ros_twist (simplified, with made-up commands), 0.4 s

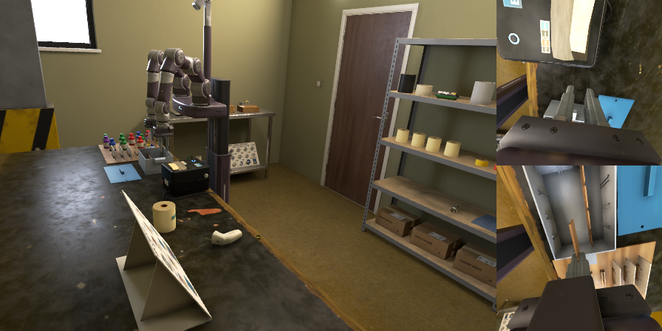R 325 41 1048, 2 3 -100, 100 -1 2, 2. L 358 396 1081, 0 0 -100, 100 -1 0, 22. Base. Camera 833 2115 1622, -48 -81 -33, -87 49 5

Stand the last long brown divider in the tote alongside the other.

right_twist: {linear: {x: -0.024, y: 0.205, z: -0.003}, angular: {x: 0.09, y: 0.03, z: 0.00}}
right_gripper: {position: 0.000}
left_twist: {linear: {x: 0.000, y: 0.000, z: 0.000}, angular: {x: 0.00, y: 0.00, z: 0.00}}
left_gripper: {position: 0.022}
cmd_vel: {linear: {x: 0.000, y: 0.000}, angular: {z: 0.000}}
